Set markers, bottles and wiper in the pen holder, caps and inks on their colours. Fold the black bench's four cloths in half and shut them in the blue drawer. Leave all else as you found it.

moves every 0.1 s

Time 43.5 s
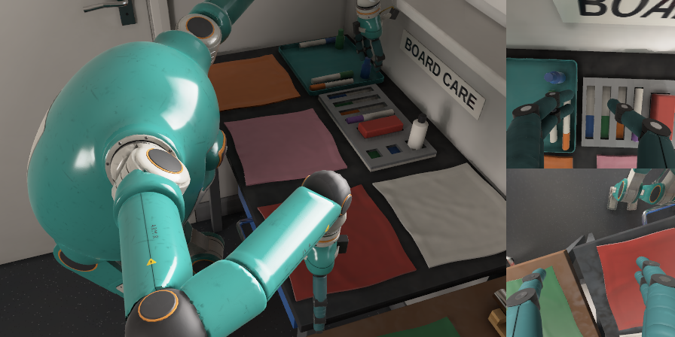C543 R527686373500600500495500600126t500425646i512574647m488574647e477625318 L580675551523597509529502404049t500533645i512468647m488467646e503626582

L503492542500498494500m500501500
L503496541499498496500
L501503499500500501500
hold
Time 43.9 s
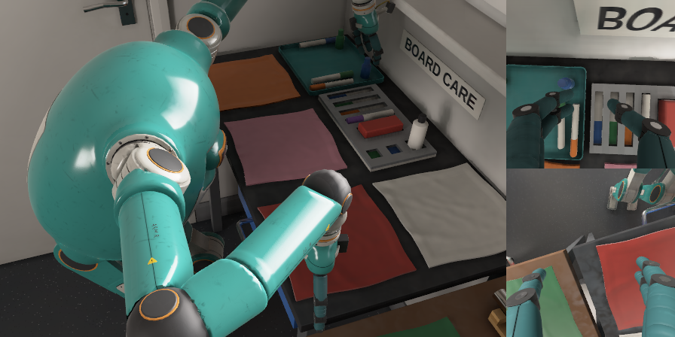C543 R527686373500600500495500600126t500425646i512574647m488574647e477625318 L580674555528595511529503404049t500533645i512468647m488468646e499624584

hold
hold
hold
L497504499498500500500
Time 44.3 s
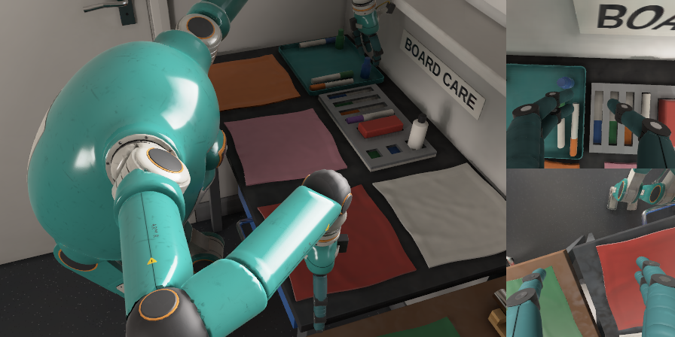C543 R527686373500600500495500600126t500425646i512574647m488574647e477625318 L580674555527596511529502404049t500533645i512468647m488468646e499624584

L493508499
L491510503498499500500
L492510508498499499500
L496507514499499499500
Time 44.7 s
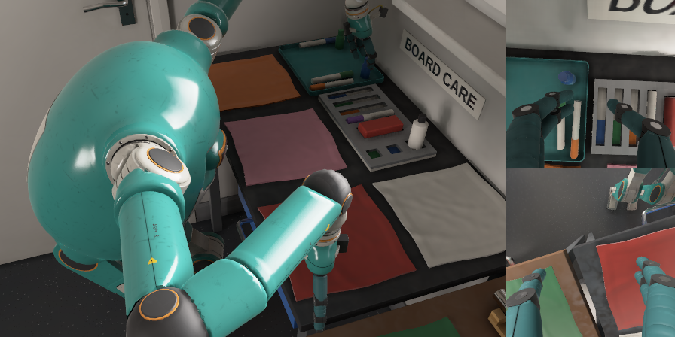C543 R527686373500600500495500600126t500425646i512574647m488574647e477625318 L577678557529595508530499405049t500533645i512468647m488468646e494623586

L499504518
L501503520
L501503519
L502504519
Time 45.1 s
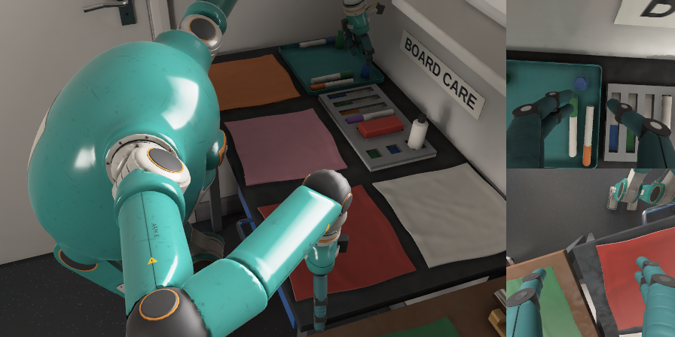C543 R527686373500600500495500600126t500425646i512574647m488574647e477625318 L577680566528596508531499405049t500533645i512468647m488468646e491622587

L505504518
L508504513
L510505509
L510505505
